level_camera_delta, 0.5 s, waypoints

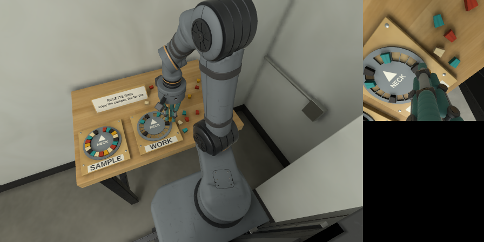R -46 615 438, -7 100 -3, 95 7 30, 17. Base. Head -22 56. Camera 681, 0 83 56, 100 0 0

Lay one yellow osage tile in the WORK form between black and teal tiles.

R391505477498497507494 B500500500 E500499
